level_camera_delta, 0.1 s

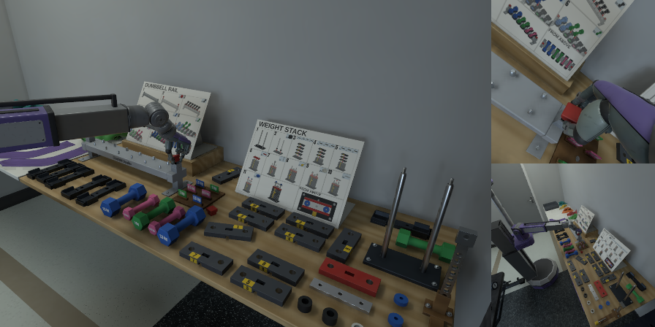R -257 503 1135, -7 100 -3, 53 6 84, 19, tips 16 31 121, 24 66 123, 6 63 120, -8 29 67, -17 31 59. Base. Camera 630, 1 41 91, 100 -2 0

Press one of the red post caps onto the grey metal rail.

R499502498499500501485t501511497i499491498m500496500r500500497l500500498 B500500500
